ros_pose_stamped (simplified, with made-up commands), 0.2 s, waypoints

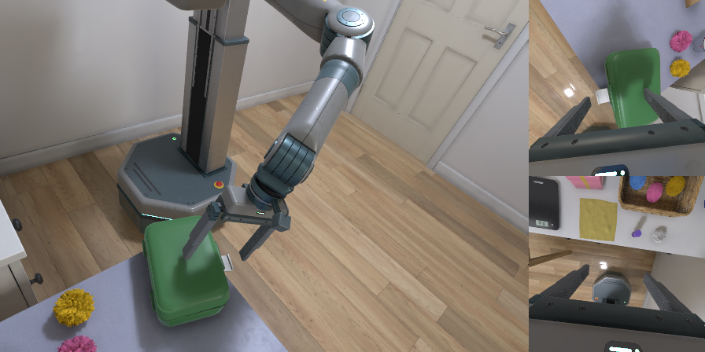R 686 27 399, 0 0 -100, 0 -100 0, 128. L 442 780 76, 33 -13 -94, 87 -34 35, 125. Camera 747 1062 666, -61 -45 -65, -72 66 22
right_pose: {position: {x: 0.6859, y: 0.0275, z: 0.3993}, orientation: {x: 1.000, y: 0.000, z: -0.001, w: 0.001}}
right_gripper: {position: 0.1280}
left_pose: {position: {x: 0.4423, y: 0.7804, z: 0.0759}, orientation: {x: 0.811, y: 0.556, z: 0.098, w: 0.150}}
left_gripper: {position: 0.1250}

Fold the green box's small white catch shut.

right_pose: {position: {x: 0.6862, y: 0.0275, z: 0.3990}, orientation: {x: 1.000, y: 0.000, z: -0.001, w: 0.001}}
left_pose: {position: {x: 0.4383, y: 0.7817, z: 0.0563}, orientation: {x: 0.811, y: 0.557, z: 0.101, w: 0.151}}
